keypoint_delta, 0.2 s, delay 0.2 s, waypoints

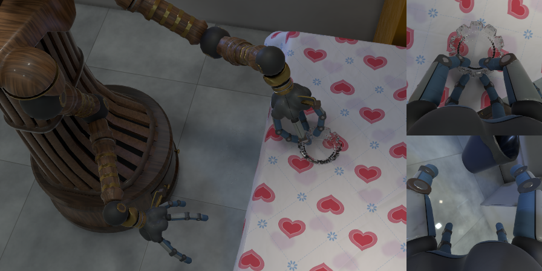R -205 1883 695, 73 68 2, 11 -10 -99, 195, tips 0 -110 179, 109 0 179, 0 109 179, -109 0 179. L 204 1490 846, 39 85 -36, -3 -38 -93, 41, tips 0 29 177, 27 2 178, -1 -32 177, -33 0 178. Camera 2276, -6 87 50, 100 7 0

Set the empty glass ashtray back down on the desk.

R500499500 L496494503500494485503506513t500511502i513499502m500492502r493500501
